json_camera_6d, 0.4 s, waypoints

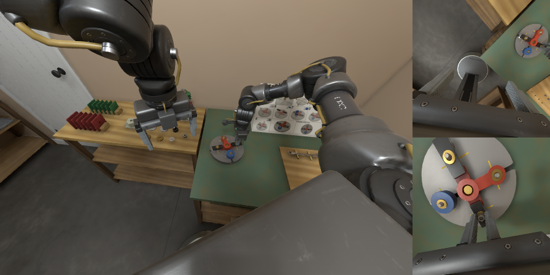R 177 23 787, 0 65 76, -1 -76 65, 17. L -93 1 377, 0 66 76, 92 -30 26, 110. Base. Camera 675, 0 -65 -76
{"right": {"position": [0.177, 0.023, 0.787], "rotation": [-1.000, 0.008, -0.009, -0.012, -0.757, 0.653], "gripper": 0.017}, "left": {"position": [-0.093, 0.001, 0.377], "rotation": [-0.401, -0.692, 0.601, 0.916, -0.303, 0.262], "gripper": 0.110}, "base": [0.000, 0.000, 0.000]}

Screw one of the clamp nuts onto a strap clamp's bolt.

{"right": {"position": [0.177, 0.023, 0.787], "rotation": [-1.000, 0.007, -0.008, -0.011, -0.757, 0.653], "gripper": 0.012}, "left": {"position": [-0.093, 0.001, 0.377], "rotation": [-0.401, -0.692, 0.601, 0.916, -0.303, 0.262], "gripper": 0.110}, "base": [0.000, 0.000, 0.001]}
